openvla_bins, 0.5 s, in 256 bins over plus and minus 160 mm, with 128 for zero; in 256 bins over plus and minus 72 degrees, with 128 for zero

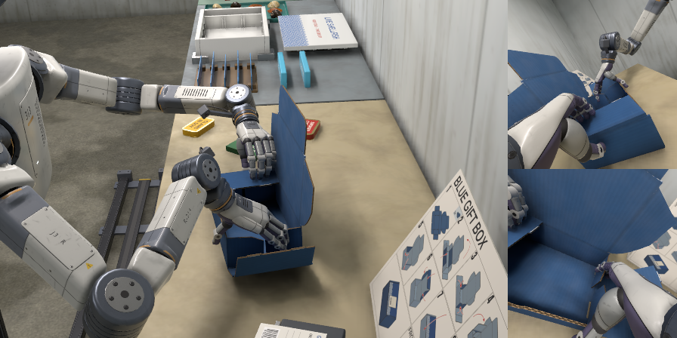R -10 152 1389, -2 78 63, 100 -1 5, 96, tips 17 -21 118, 21 116 119, 4 116 120, -13 116 116, -28 112 97. L -7 14 1566, 7 99 -8, -27 10 96, 54, tips 14 -12 124, 21 -81 126, 4 -81 125, -13 -82 122, -27 -83 109. Base. Camera 843, -4 -88 -48

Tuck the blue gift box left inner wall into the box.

128 128 128 128 128 128 255 127 128 128 128 128 128 128 128 128 128 128 128 128 128 128 129 133 126 143 127 133 136 128 126 128 128 128 128 128 128 128 128 128 128 128 128 128 128 128 128
